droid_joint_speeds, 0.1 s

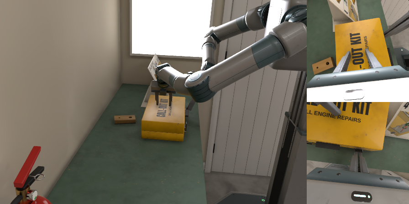R joints 57 49 -108 126 25 -71 94, 439 -230 69, 33 1 -94, 0 -100 -1, 5. L joints 55 9 -78 77 -110 60 151, 590 -147 123, 0 -51 -86, -100 0 0, 59. Torso joints 903. Base. Camera 505 1322 738, 9 -92 -38, -99 -11 3

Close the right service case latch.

[0.03, -0.02, 0.03, -0.08, 0.08, 0.04, -0.06, 0.94, 0.00, -0.01, 0.00, -0.03, 0.02, 0.00, -0.03, 0.53, 0.000, 0.000, 0.000, 0.00]
